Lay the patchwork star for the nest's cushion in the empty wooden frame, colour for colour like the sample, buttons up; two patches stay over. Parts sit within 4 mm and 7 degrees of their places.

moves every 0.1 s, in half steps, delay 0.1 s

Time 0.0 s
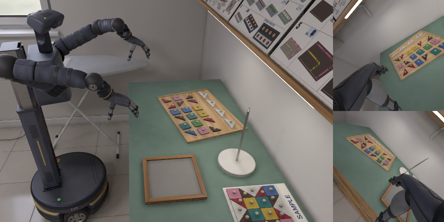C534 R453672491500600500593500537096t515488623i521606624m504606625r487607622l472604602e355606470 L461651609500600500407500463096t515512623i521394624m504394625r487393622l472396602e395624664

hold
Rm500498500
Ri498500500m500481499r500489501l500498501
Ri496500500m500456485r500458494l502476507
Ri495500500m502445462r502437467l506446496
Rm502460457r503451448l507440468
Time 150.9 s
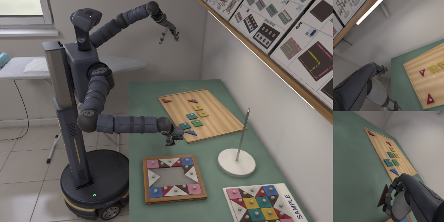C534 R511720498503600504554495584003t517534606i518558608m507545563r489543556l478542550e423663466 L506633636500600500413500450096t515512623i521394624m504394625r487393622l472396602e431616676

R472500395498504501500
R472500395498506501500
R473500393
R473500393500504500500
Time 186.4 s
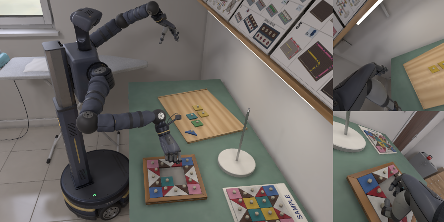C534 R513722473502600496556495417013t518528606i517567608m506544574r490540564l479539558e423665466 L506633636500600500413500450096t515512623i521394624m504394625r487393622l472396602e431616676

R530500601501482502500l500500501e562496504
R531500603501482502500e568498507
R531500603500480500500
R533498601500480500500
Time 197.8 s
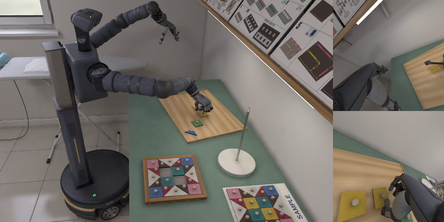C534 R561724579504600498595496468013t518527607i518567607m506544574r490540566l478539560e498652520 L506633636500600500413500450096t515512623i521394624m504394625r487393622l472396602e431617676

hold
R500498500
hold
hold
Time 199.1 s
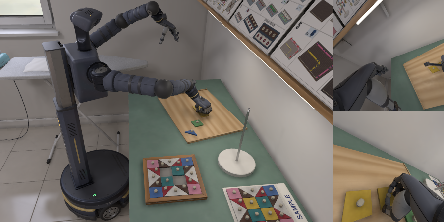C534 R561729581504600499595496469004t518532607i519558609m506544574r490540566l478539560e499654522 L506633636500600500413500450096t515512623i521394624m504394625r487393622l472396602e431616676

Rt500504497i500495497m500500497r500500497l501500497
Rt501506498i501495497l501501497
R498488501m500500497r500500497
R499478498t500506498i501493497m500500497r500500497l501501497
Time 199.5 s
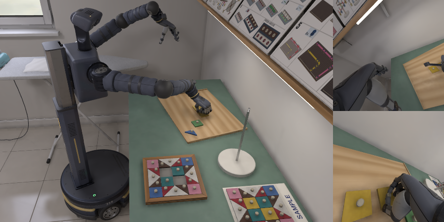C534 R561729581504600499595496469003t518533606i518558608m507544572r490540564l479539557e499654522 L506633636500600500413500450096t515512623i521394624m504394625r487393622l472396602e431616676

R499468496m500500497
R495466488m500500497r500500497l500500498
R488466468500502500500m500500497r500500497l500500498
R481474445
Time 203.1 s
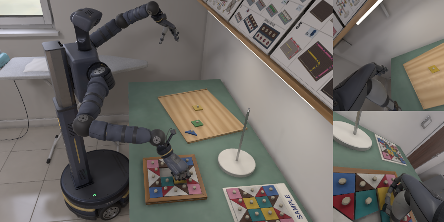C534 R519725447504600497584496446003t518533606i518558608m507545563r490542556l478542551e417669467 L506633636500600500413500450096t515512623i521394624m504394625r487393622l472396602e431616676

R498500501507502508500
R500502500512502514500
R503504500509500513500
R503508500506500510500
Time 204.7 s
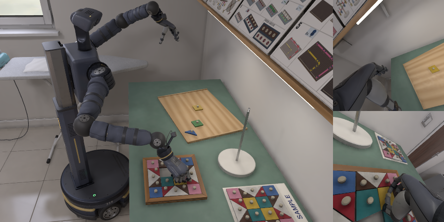C534 R519728446504600497584495445003t518533606i518558608m507545563r490542556l478542551e417669467 L506633636500600500413500450096t515512623i521394624m504394625r487393622l472396602e431616676

Rt499504498i501494497
Rt500501499i500498499
R500498500t501499500i500501500
Rt501497501i500502500
R500496500t500496500i499503500
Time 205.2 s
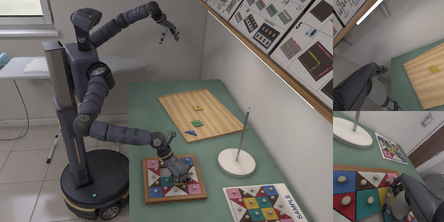C534 R519728446504600497584495445004t518533606i518559609m507545563r490542556l478542551e417669467 L506633636500600500413500450096t515512623i521394624m504394625r487393622l472396602e431616676

R500488500t500495501i500504499
R500480503t499495500i499507499m500499505r500499502l501498502
R501476507t499498500m500499506r500498506l500499503
R502476514t499500499m500500506r500500505l501498506
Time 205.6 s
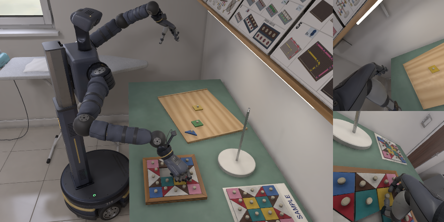C534 R519726447504600497584496445012t518527607i518564608m507544564r490542557l478541552e417669467 L506633636500600500413500450096t515512623i521394624m504394625r487393622l472396602e431616676

R509480537500492500500m500500506r500500503e503504500
R515488563500484500500m500500505r500500502l500500503
R521494585500476500500m500500504r500500502l500500502
R523498597500468500500r500500502l500500502
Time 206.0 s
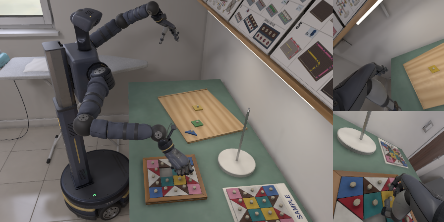C534 R521722454504600498587495450013t517527606i517567608m507544572r490541562l479539557e417669467 L506633636500600500413500450096t515512623i521394624m504394625r487393622l472396602e431616676

R526500602500464500500r500500502
R524500604500464500500e528496499
R524500604501464502500r500499501e533502501
R526500602503466500500r500499501
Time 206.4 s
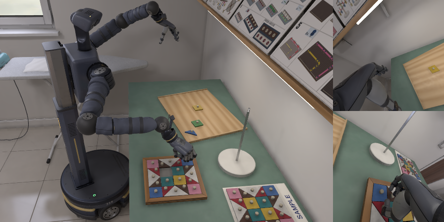C534 R526722476504600498596495473013t517527606i517567608m507544574r490541565l478539559e422667467 L506633636500600500413500450096t515512623i521394624m504394625r487393622l472396602e431616676

R527498604502466499500
R524500604500464500500r500500501
R524500604500464500500
R524500604500464500500e558492508
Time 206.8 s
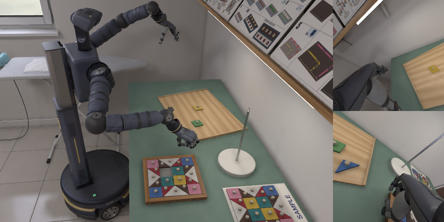C534 R532722498504600500600495499013t517527606i517567608m507544574r490540566l478539559e431665467 L506633636500600500413500450096t515512623i521394624m504394625r487393622l472396602e431616676

R524498604502466499500e561496513
R526498602502466499500
R526500602500464500500
R526500602500464500500
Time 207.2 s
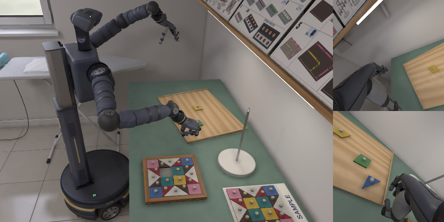C534 R537722521505600501597495525013t517527606i517567608m507544574r490540566l478539559e445663470 L506633636500600500413500450096t515512623i521394624m504394625r487393622l472396602e431616676

R526498602501466502500
R523500602501466502500
R524500604502464499500
R526498602502464499500
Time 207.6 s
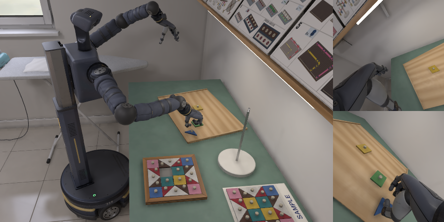C534 R542722543503600502587496549013t517527606i517567608m507544574r490540566l478539559e461659477 L506633636500600500413500450096t515512623i521394624m504394625r487393622l472396602e431616676

R526498602500466500500
R524498604500466500500
R524500604502464499500e570482569
R526500602502464499500e567482574
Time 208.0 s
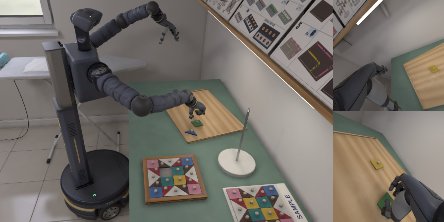C534 R547722565503600503571496570013t517527606i517567608m507544574r490540566l478539559e478656489 L506633636500600500413500450096t515512623i521394624m504394625r487393622l472396602e431616676

R526498602502466499500
R523502599500466500500
R521510588500470500500
R518516572502474499500
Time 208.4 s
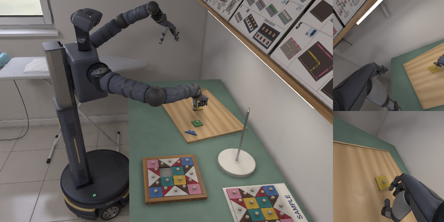C534 R552722587502600504550496586013t517527606i517567608m507544574r490540566l478539559e491654506 L506633636500600500413500450096t515512623i521394624m504394625r487393622l472396602e431616676

R512514550502482499500
R507508529502488499500
R502502511
hold
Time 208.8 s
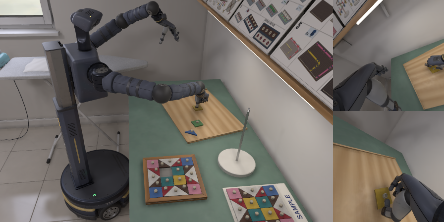C534 R555725599501600504537496593013t517527606i517567608m507544574r490540566l478539559e497657517 L506633636500600500413500450096t515512623i521394624m504394625r487393622l472396602e431616676

hold
hold
R500514500t500504500i500496500
R499526498t500505500i500495500
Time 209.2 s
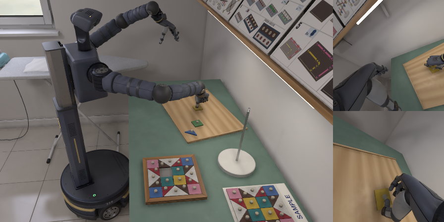C534 R555725599502600505536495593013t517527606i517567608m507544574r490540566l478539559e497657517 L506633636500600500413500450096t515512623i521394624m504394625r487393622l472396602e431616676

R499524498
R500512500i500495500
Rt500501500i500495500
Rt500501500i500495500
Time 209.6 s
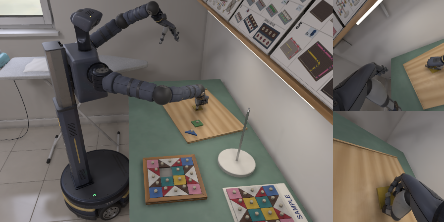C534 R555729599501600505536495593005t517532606i518561608m507544574r490540566l478539559e497659517 L506633636500600500413500450096t515512623i521394624m504394625r487393622l472396602e431616676

Rt501503500i501495500
Rt500500499i500499499
Rt501502498i501497498m500500498r500500498l501500499
Rt501504497i501496497m500500497r500500497l501500497
R500490500m500500497r500500497
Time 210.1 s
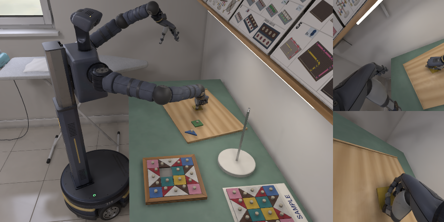C534 R555729599502600505536495593003t518533606i519558608m507544573r490540565l479540559e497659517 L506633636500600500413500450096t515512623i521394624m504394625r487393622l472396602e431616676

R499478498t500505498i501494497m500500497r500500497l501500497
R499468496m500500497r500500497
R495464488m500500497r500500497l500500498e494478487 Le500498500
R488466468t500505498m500500497r500500497l500500498
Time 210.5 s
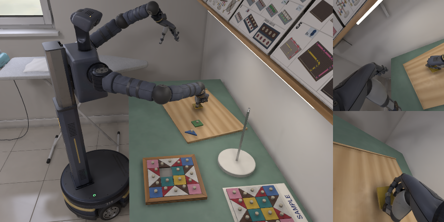C534 R555724598502600505536495593002t518534606i519558608m507544569r490540561l479540555e497658516 L506633636500600500413500450096t515512623i521394624m504394625r487393622l472396602e431616676

R478472445i501493497m500500497l500500498
R470484420498502501500m500500497r500501497l500501498
R464494404498504501500
R462500398500504500500m500501497l500501498
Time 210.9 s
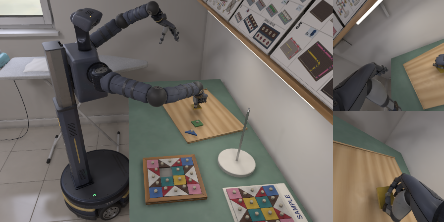C534 R550720585502600504538496593002t518534606i518558608m507544565r490540558l479540553e491655506 L506633636500600500413500450096t515512623i521394624m504394625r487393622l472396602e431616676

R462500398500504500500
R462500398500504500500r500501499l500501499
R462500398498504501500
R462500398500504503500
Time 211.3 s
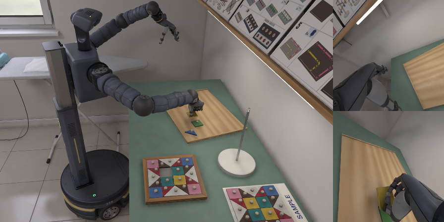C534 R542720563503600504541495591003t518534606i518558608m507545563r490541557l478541551e477657488 L506633636500600500413500450096t515512623i521394624m504394625r487393622l472396602e431616676

R462500398501504502500r499502499
R462500398500504500500
R463500400498506501500e420510461
R463500400e423518466
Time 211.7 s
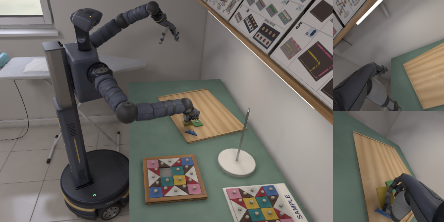C534 R534720541503600504544495590003t518534606i518558608m507545563r490543556l478542551e461658476 L506633636500600500413500450096t515512623i521394624m504394625r487393622l472396602e431616676

R463500397498504501500e427514471
R463500397500504500500e429512477
R462500398500504500500
R463500400500504500500
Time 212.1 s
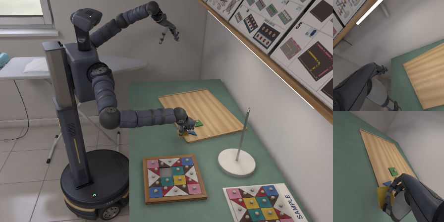C534 R526720518503600504547495588003t518534606i518558608m507545563r489543556l478542551e444661470 L506633636500600500413500450096t515512623i521394624m504394625r487393622l472396602e431616676

R462500398500506503500
R462500398
R463500397498504501500
R464500398500504500500
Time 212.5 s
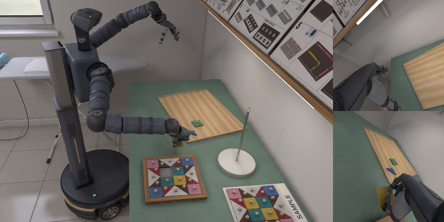C534 R518720496502600504550495587003t518534606i518558608m507545563r489543556l478542551e432663467 L506633636500600500413500450096t515512623i521394624m504394625r487393622l472396602e431616676

R463500400500504500500
R463500400498506501500
R463500400
R467502410498504501500
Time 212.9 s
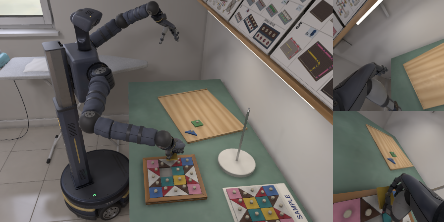C534 R510720474503600504553495585003t518534606i518558608m507545563r489543556l478542551e424664466 L506633636500600500413500450096t515512623i521394624m504394625r487393622l472396602e431616676

R472508426500504500500
R481516450
R489520472
R497518487
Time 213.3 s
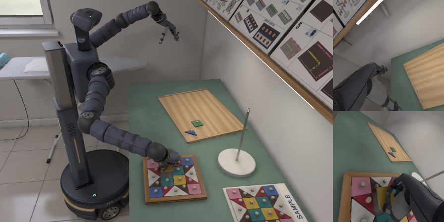C534 R505722460503600504555495584003t518534606i518558608m507545563r489543556l478542551e423665466 L506633636500600500413500450096t515512623i521394624m504394625r487393622l472396602e431616676

R499514496
hold
R500502500
hold
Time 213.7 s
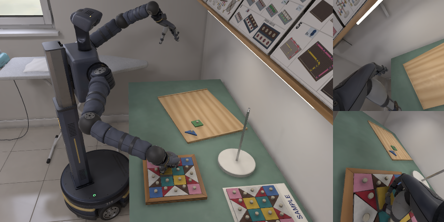C534 R505725459503600504554495584003t518534606i518558608m507545563r489543556l478542551e423666467 L506633636500600500413500450096t515512623i521394624m504394625r487393622l472396602e431616676

hold
R500502500
R500504497500498500500
R500506497
R500510500
R500512500
